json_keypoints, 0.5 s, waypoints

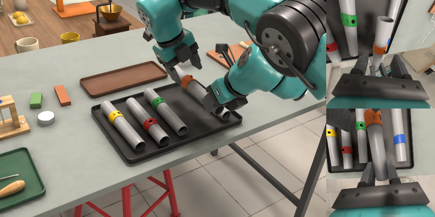R 625 -26 97, 57 -16 -80, -33 -94 -5, 31. L 727 -45 143, -25 -34 -91, -35 -84 41, 56. Camera 275 678 616, 48 -66 -57, -80 -60 2
{"right": {"points": [556.2, -7.7, 193.5, 633.3, -2.4, 98.3, 616.7, -50.2, 95.6]}, "left": {"points": [756.9, -4.4, 252.1, 714.1, -77.3, 158.8, 740.7, -12.9, 127.5]}}

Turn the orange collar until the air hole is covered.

{"right": {"points": [595.8, -9.2, 160.9, 657.4, -23.6, 58.5, 649.9, -42.1, 58.5]}, "left": {"points": [784.2, 67.7, 227.0, 730.6, -27.4, 164.1, 753.8, 24.3, 112.8]}}
